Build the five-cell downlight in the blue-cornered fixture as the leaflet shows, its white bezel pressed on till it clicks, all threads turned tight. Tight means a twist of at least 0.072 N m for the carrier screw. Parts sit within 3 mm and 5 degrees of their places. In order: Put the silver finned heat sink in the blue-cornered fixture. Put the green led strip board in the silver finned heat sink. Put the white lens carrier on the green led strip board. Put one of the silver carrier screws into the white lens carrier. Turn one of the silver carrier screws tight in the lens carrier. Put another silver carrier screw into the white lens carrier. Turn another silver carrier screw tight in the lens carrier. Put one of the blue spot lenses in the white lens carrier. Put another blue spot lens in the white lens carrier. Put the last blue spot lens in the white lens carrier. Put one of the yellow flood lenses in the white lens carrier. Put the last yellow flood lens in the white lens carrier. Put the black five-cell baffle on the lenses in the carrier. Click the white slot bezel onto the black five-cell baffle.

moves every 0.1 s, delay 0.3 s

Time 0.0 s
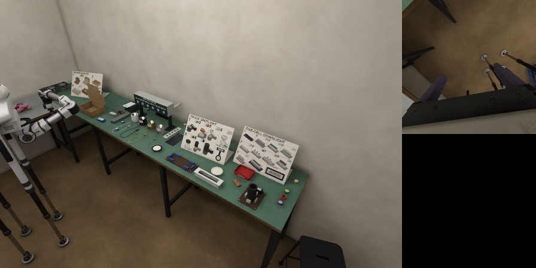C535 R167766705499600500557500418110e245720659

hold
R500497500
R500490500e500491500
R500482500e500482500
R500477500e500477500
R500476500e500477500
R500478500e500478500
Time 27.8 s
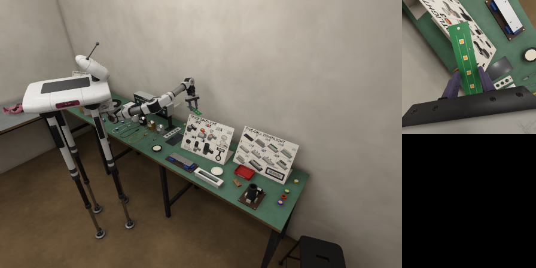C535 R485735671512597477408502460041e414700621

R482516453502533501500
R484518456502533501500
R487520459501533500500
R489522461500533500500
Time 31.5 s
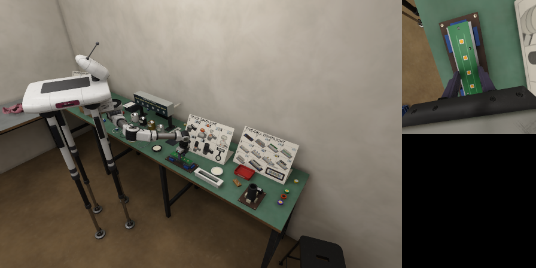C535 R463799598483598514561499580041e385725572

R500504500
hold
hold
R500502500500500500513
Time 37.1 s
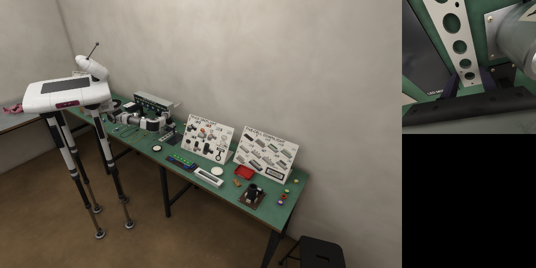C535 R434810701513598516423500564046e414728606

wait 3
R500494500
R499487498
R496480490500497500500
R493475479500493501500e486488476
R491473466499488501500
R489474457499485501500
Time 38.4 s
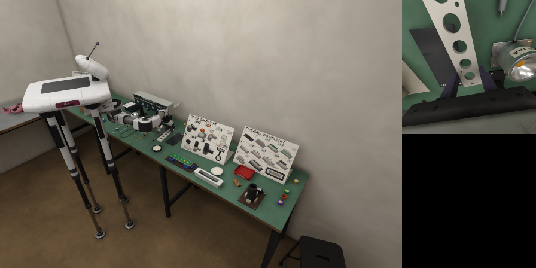C535 R429795683509598518410500544046e400719586

R509495447500477501500
R509495446500476501500e467507477
R509496446500476500500e469508480
R510497446499476500500e474508484
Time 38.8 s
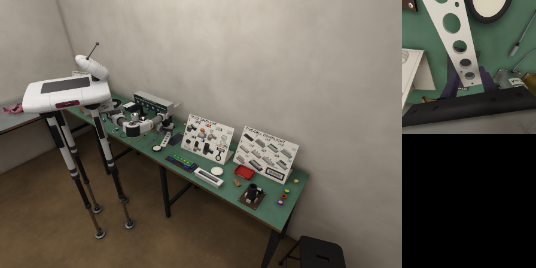C535 R432791660503598521401500513046e383718571

R511498446499475500500e480506489
R512499446499474500500
R512500446499475500500
R512501446499475500500
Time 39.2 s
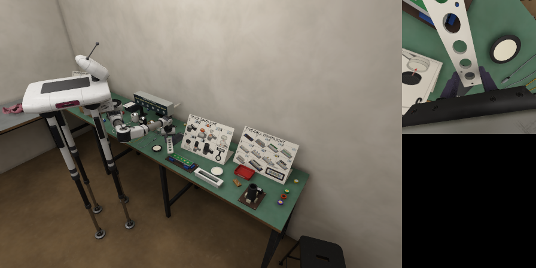C535 R436789636496598521403501477046e371722564

R512503446499475500500
R512503447499475500500
R510504454499479500500
R508505464499483500500
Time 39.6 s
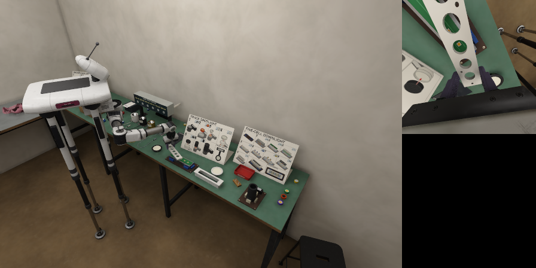C535 R442790613489598517418501443046e367724562

R506505475499488500500
R504503485499493500500
R501502493499497500500
hold
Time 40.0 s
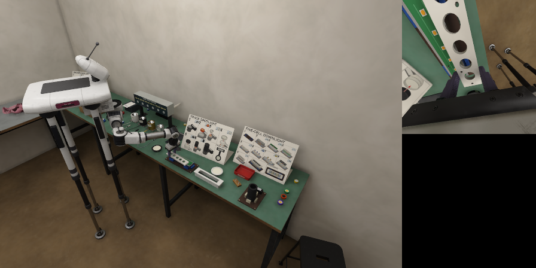C535 R445792596484598514435500424046e368726563

R500500500
hold
hold
R505504512
R509508523501500500500
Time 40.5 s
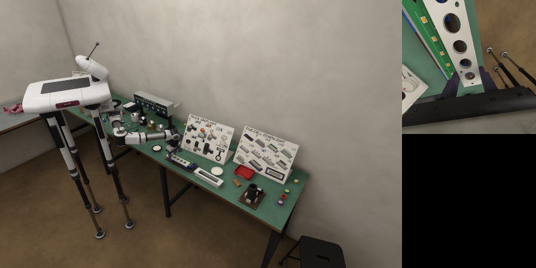C535 R445792595484598512437500422046e368726563

R510510528
R509509525501500499500
R507508518
R504508509
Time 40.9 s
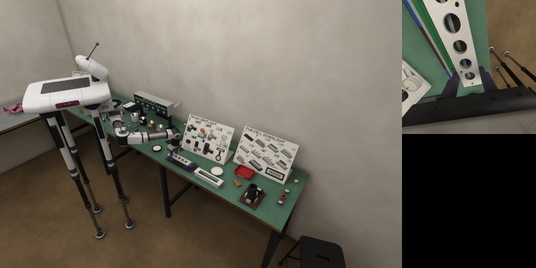C535 R448795602484598513437500422046e373727565

R501508503
R500508500
R500507500
R500507500
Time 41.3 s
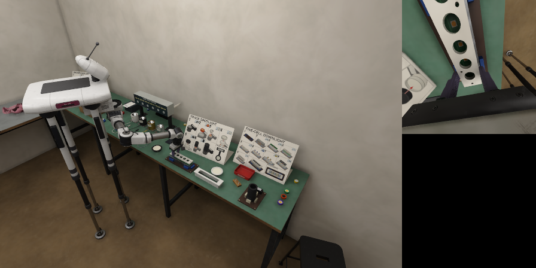C535 R450799607484598514437501422046e376730566

hold
hold
R500502500500500500512
hold
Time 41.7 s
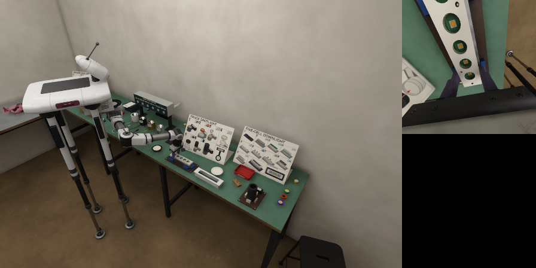C535 R450801607485598514437501422046e376731566

hold
hold
R500498500
R500491500
R501483501500500500467
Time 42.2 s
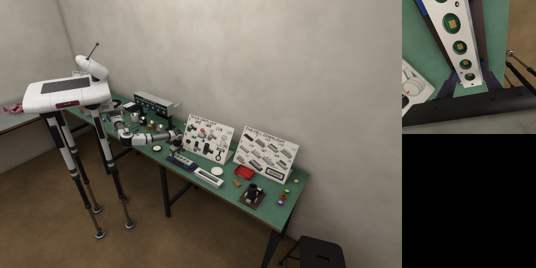C535 R450801607485598514437501422058e376731566

R506478509499499499500
R513477519498499498500
R520483529498498497500
R524490535498498497500
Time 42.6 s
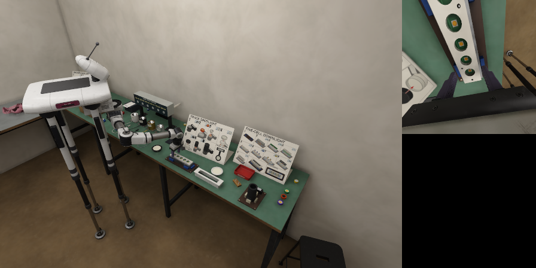C535 R451795609485598513438501422058e377728567

R524495535498499497500
R521497530498499497500
R512499518
hold
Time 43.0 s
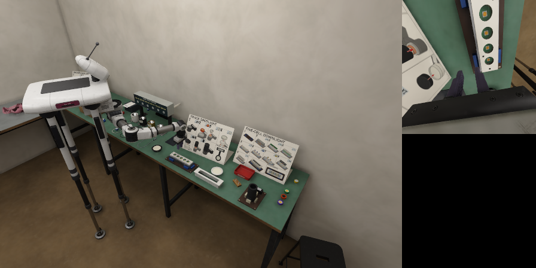C535 R461790623489599510440501420025e387725574

hold
hold
hold
B500499500
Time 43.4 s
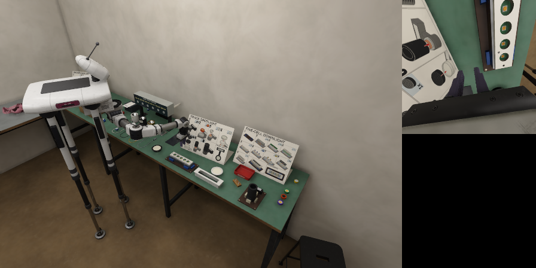C535 R464790627490599509440501420025e391724577

B500496500
B501492500
B502489500
B503486500
B503484500
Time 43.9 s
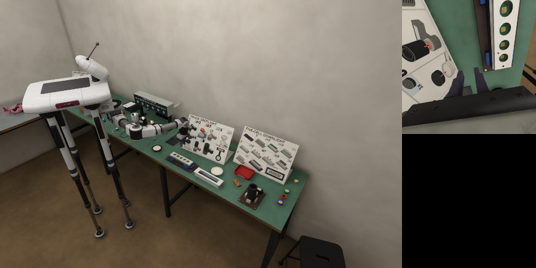C535 R464789626490599509440501420025e392724575

B503481500
B503478500
B504475500
B505472500
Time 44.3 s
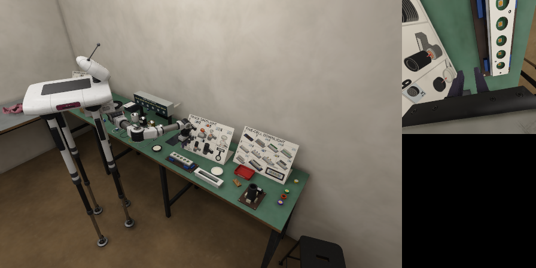C535 R468790620490599509440501420025e396724570

B505470500
B505468501
B506466501
B506464500
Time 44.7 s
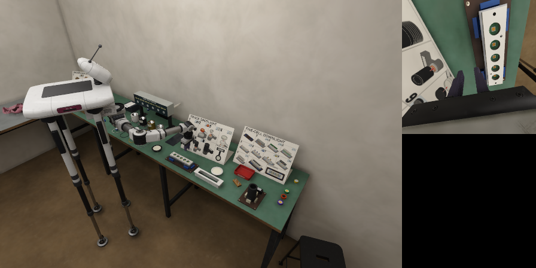C535 R475790610490599509440501420025e402724560

B506462500
B506460500
B507459500
B507458500
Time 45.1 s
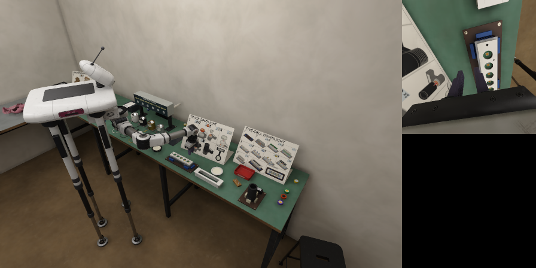C535 R484790597490599509440501420025e411724547

B507457500
B507456500
B508455500
B508454501
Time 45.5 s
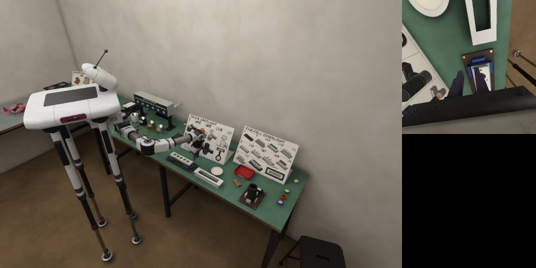C535 R494790582490599509440501420025e421724531

B508454501
B507454500
B507455500
B507455500
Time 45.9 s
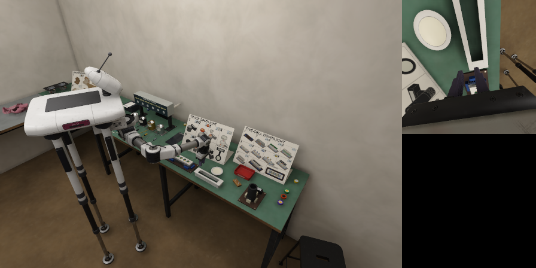C535 R505790565490599509441501420025e432724515

B508456500
B508456500
B507457500
B506459500
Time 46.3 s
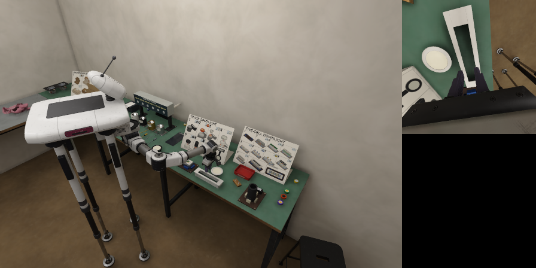C535 R516790549490599509440501420025e443724498

B506460500
B507462501
B507463501
B506465500
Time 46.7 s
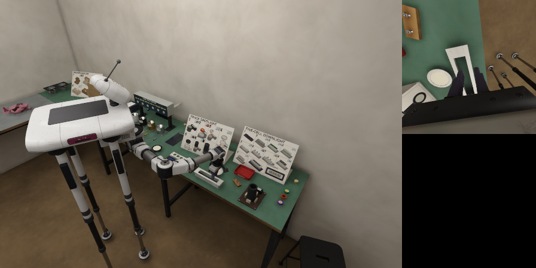C535 R526789533490599509440501420025e453724483

B505467500
B505470500
B504473500
B504475500
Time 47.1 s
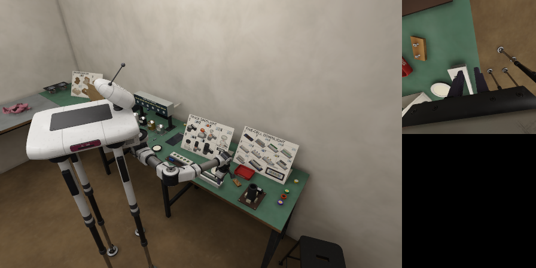C535 R535790521490599509441501420025e462724470

B504477500
B504480500
B503483500
B502486500
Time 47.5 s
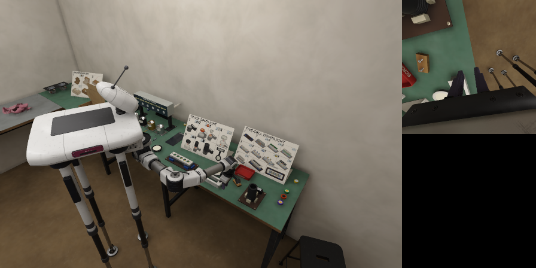C535 R541789511490599509441501420025e468724461

B501489500
B501492500
B501495500
hold
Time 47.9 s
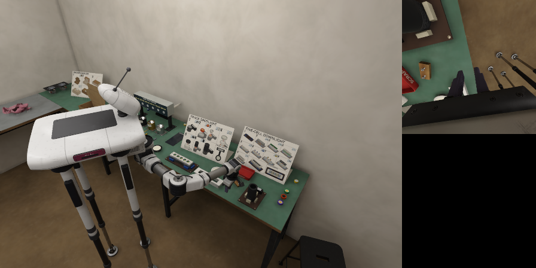C535 R544790506490599509441501420025e472724455

hold
hold
R509499514499500499500
R518499529498500497500
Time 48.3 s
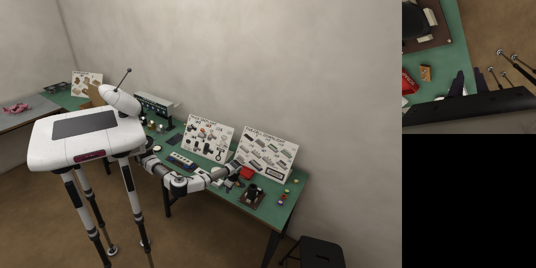C535 R545790505490599509441501420025e472724454

R523500539497500497500
R525500540496501497500
R527499540497501496500
R527500539497500496500
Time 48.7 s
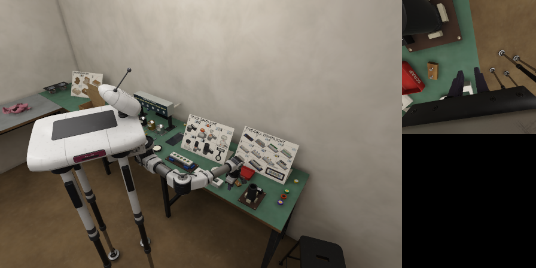C535 R551789515493600506441501420025e480724462

R524501533497500496500
R520502526498501497500
R514501518499501498500
R508501512
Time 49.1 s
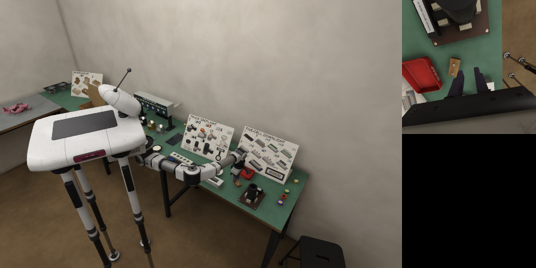C535 R562789532498600501440500420025e491723477

R504500506
R501500501500500499500
hold
hold
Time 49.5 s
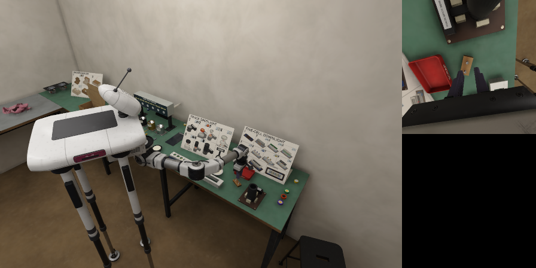C535 R567790537499600500439500421025e495724483

hold
R501517501
R502532501
R502535501
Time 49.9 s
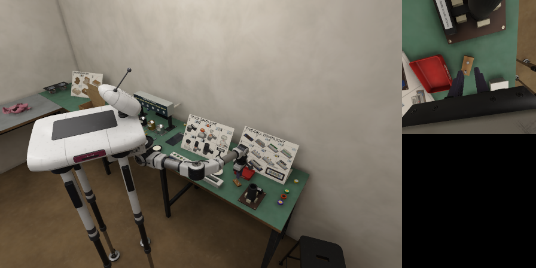C535 R567790537500600500439500421025e494724482

R501527501499500500500
R500519501
R500514500
R500507499
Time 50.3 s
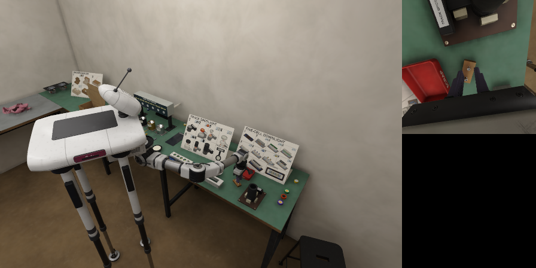C535 R567803538500600500439500421025e496730484

hold
R500500500
R500500500500500500475
hold
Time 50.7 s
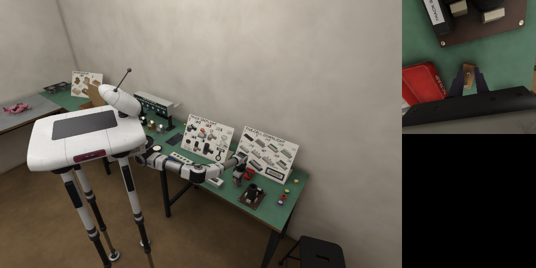C535 R567806538500600499439500421025e496732484

hold
hold
hold
hold
hold
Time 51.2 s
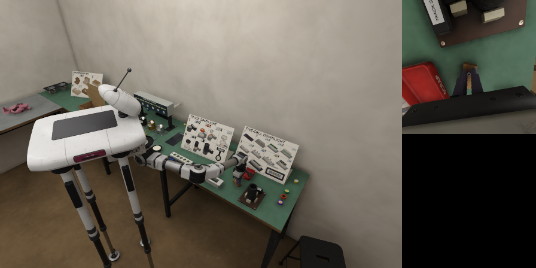C535 R567807538500600499439500421008e496732484

hold
R500495500
R500489500
R500486500
R497486501
R484480507
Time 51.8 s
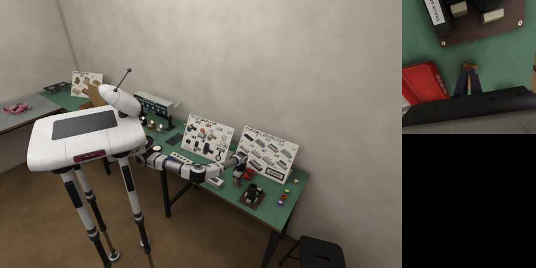C535 R567804538500600499439500421008e496731484

R469475513501499500500
R459478517
R454486520500499501500
R453494522
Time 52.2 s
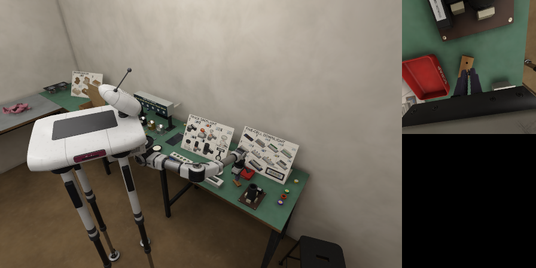C535 R561796541501600500440500420008e493726480

R453500524
R453499524
R453497524
R453495524501500501500
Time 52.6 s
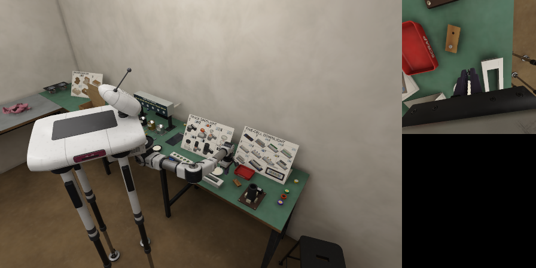C535 R541792550500600500440500420008e490721475

R453495525
R454495526
R454496526
R454496526
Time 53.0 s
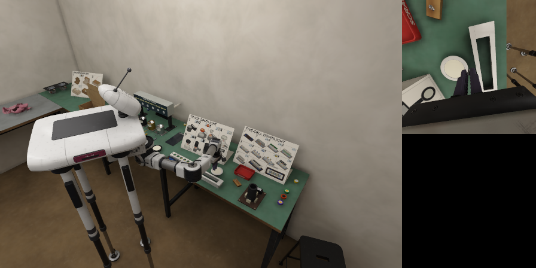C535 R520790560500600500440500420008e490719475

R454496526e509498516
R455496526e511500522
R456497525500501500500
R461499521
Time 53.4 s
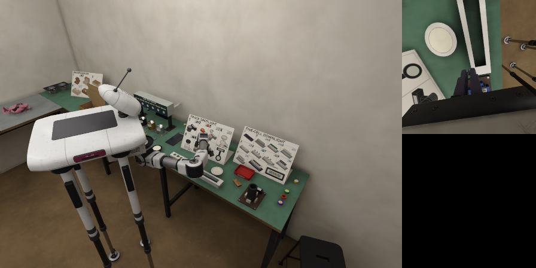C535 R500788571500600500440500420008e493716482

R469501517
R479501511
R487501507
R494501503
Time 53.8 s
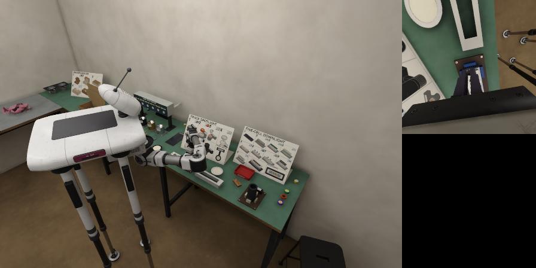C535 R484788580500600500440500420008e498716492

hold
hold
hold
hold
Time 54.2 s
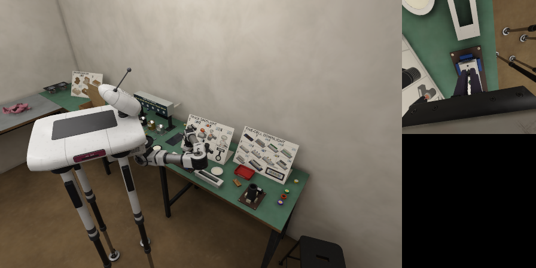C535 R480788582500600500440500420008e498716494

R501508502
R501515503
R501515502
R500511501
R500507501
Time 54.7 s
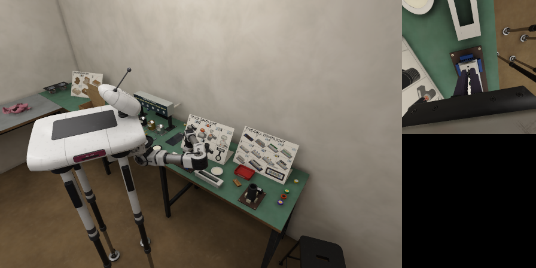C535 R480791583500600500440500420008e499717495

R500505500
R500505500
R500505500
R500505500
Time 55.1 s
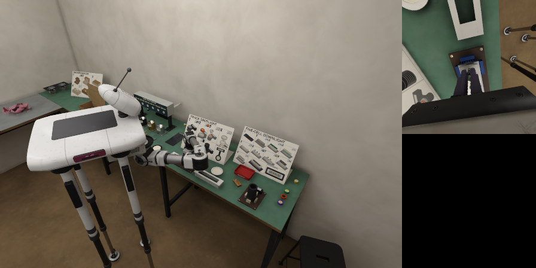C535 R481795583500600500440500420008e500719496

R500506500
R500507500
R500507500
hold
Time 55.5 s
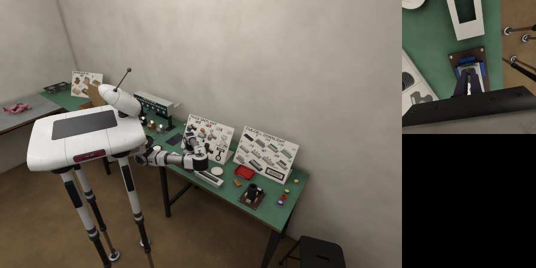C535 R481797583500600500440500420008e500720496

hold
hold
R500502500500504500500
R500501500500522500500
R500501500500541500500
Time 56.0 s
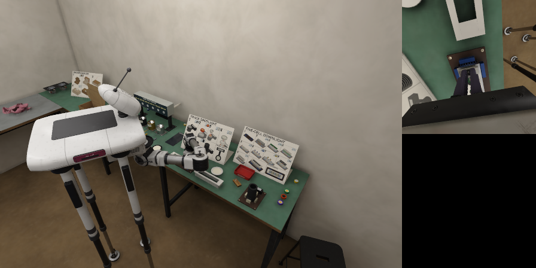C535 R481799583500600500440500420008e500721496

R500501500500551500500
R501501500500553500500
R501501501500553499500
R501501501500553499500e501505499
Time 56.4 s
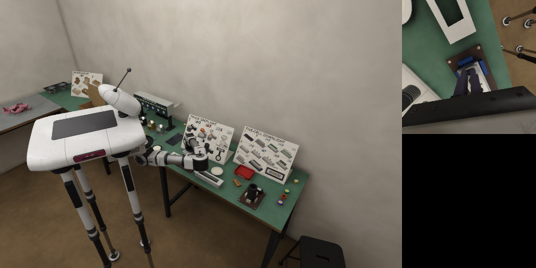C535 R481799583500600500413500451008e500721496

R501501500500553500500
R501501500500553500500
R501501500500552499500
R501501500500552499500
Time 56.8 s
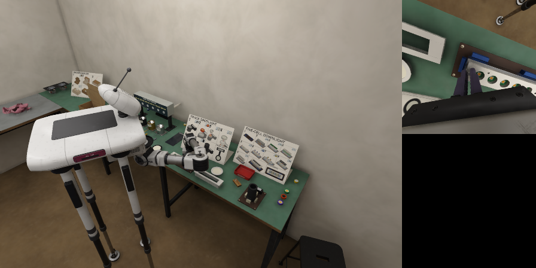C535 R481799583500600500404500527008e500723496

R501501500500553499500
R501501500500553499500
R501501500500552500500
R501501500500552500500
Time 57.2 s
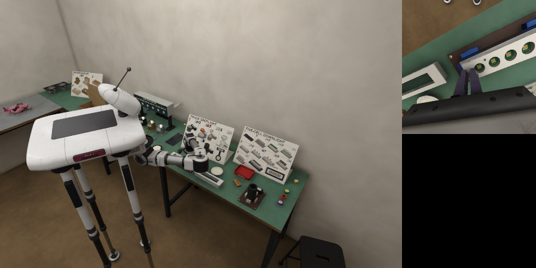C535 R480799583500600500451500587008e500723496

R501501500500553499500
R501501499500553499500
R501501499500552500500
R501501499500549500510
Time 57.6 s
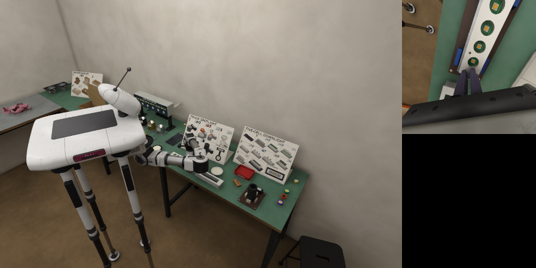C535 R480799583500600500526500597008e500724496

R501501499499531500508
R501501499499511500500
R500501499500502500500
hold
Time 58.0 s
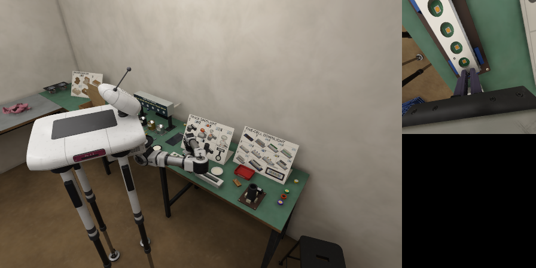C535 R481799583500600500584500555008e500725496

R500500500
hold
hold
hold
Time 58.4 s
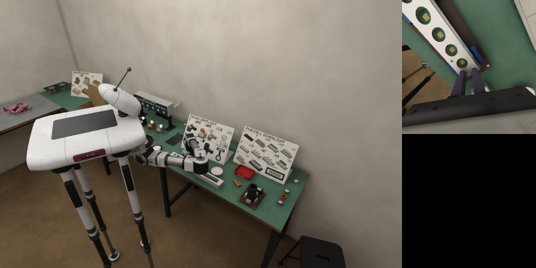C535 R481799583500600500586500551016e500726496

R500499500500477500500
R500499500500453500500e500499500
R500500500500445500500
R500500500500445500500
R500500500500444500500
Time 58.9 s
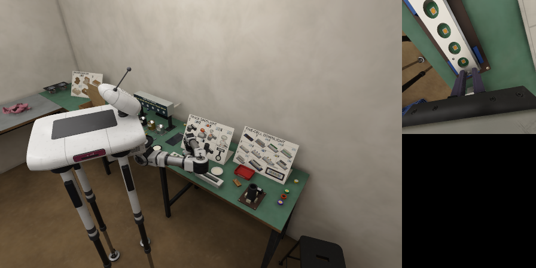C535 R481799583500600500564500577016e500725496

R500500500500444500500e499498502
R500500500500444500500
R500499500500444500500
R500499500500444500500
